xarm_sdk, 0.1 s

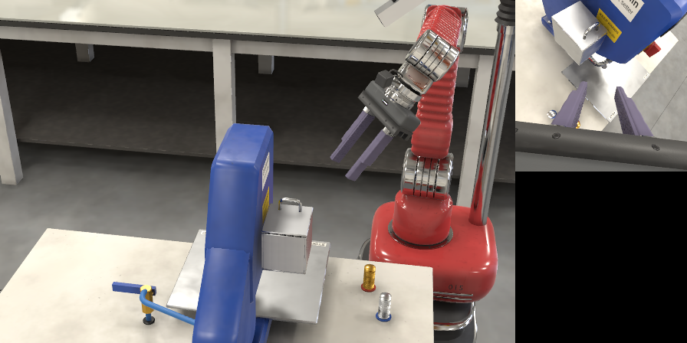R 471 -189 341, 20 -54 -82, -78 -59 20, 49. Camera 1869 -112 1135, -85 -16 -50, -18 98 0
arm.set_servo_cartesian([471.2, -188.7, 340.9, 166.2, -32.9, -45.4])
arm.set_gripper_position(328)

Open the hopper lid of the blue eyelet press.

arm.set_servo_cartesian([501.1, -199.9, 346.0, 167.0, -40.3, -54.9])
arm.set_gripper_position(255)
